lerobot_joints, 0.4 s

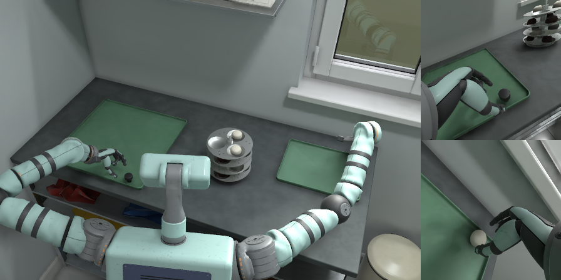R joints 81 71 -9 46 82 -94 25, 695 -582 55, 0 0 -100, 96 -26 0, 35, tips 13 6 105, 13 72 105, 6 36 63. L joints 83 119 -55 126 140 -46 30, 490 268 68, -12 -46 -88, -97 26 0, 33, tips 13 -8 104, 13 -70 105, 5 -36 62. Torso joints 65. Base. Camera -476 -177 1155, 73 9 -68, 12 -99 0
{"right_j1.pos": 81.3, "right_j2.pos": 70.7, "right_j3.pos": -9.2, "right_j4.pos": 45.9, "right_j5.pos": 82.0, "right_j6.pos": -94.1, "right_j7.pos": 25.5, "right_grip.pos": 44, "right_thumb_x.pos": 12.7, "right_thumb_y.pos": 6.2, "right_thumb_z.pos": 104.6, "right_index_x.pos": 12.6, "right_index_y.pos": 72.0, "right_index_z.pos": 105.2, "right_middle_x.pos": 5.5, "right_middle_y.pos": 36.4, "right_middle_z.pos": 62.7, "left_j1.pos": 82.5, "left_j2.pos": 118.8, "left_j3.pos": -55.0, "left_j4.pos": 126.2, "left_j5.pos": 139.8, "left_j6.pos": -45.6, "left_j7.pos": 30.1, "left_grip.pos": 41, "left_thumb_x.pos": 12.7, "left_thumb_y.pos": -7.9, "left_thumb_z.pos": 104.1, "left_index_x.pos": 12.9, "left_index_y.pos": -70.5, "left_index_z.pos": 105.4, "left_middle_x.pos": 5.1, "left_middle_y.pos": -36.4, "left_middle_z.pos": 62.1, "t1.pos": 64.8, "forward.pos": 0.0, "left.pos": 0.0, "turn_left.pos": 0.0}

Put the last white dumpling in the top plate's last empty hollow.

{"right_j1.pos": 76.8, "right_j2.pos": 70.4, "right_j3.pos": -8.4, "right_j4.pos": 48.2, "right_j5.pos": 81.9, "right_j6.pos": -91.1, "right_j7.pos": 25.5, "right_grip.pos": 31, "right_thumb_x.pos": 12.8, "right_thumb_y.pos": 12.8, "right_thumb_z.pos": 104.6, "right_index_x.pos": 12.6, "right_index_y.pos": 63.4, "right_index_z.pos": 105.2, "right_middle_x.pos": 5.6, "right_middle_y.pos": 36.5, "right_middle_z.pos": 61.9, "left_j1.pos": 82.5, "left_j2.pos": 118.8, "left_j3.pos": -55.0, "left_j4.pos": 126.3, "left_j5.pos": 139.8, "left_j6.pos": -45.5, "left_j7.pos": 30.1, "left_grip.pos": 41, "left_thumb_x.pos": 12.8, "left_thumb_y.pos": -7.5, "left_thumb_z.pos": 104.1, "left_index_x.pos": 12.9, "left_index_y.pos": -70.7, "left_index_z.pos": 105.4, "left_middle_x.pos": 5.2, "left_middle_y.pos": -36.4, "left_middle_z.pos": 62.2, "t1.pos": 64.8, "forward.pos": 0.0, "left.pos": 0.2, "turn_left.pos": 0.0}
